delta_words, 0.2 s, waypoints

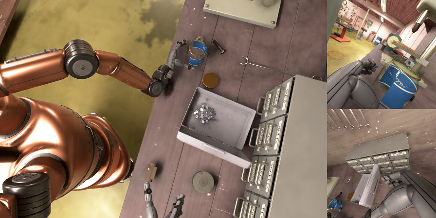R -2 632 -81, 15 44 89, 83 42 -35, 81, tips 13 -10 103, 18 89 104, 3 90 105, -11 90 102. L 106 964 415, 96 16 21, 21 0 -98, 81, tips 12 22 97, 17 -101 97, 3 -102 98, -11 -102 95. Camera 1015, -1 98 19, 100 1 0

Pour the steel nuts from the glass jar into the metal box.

R right 0 L left 35 up 16 near 8t500501500i500499500m500500500r500500500
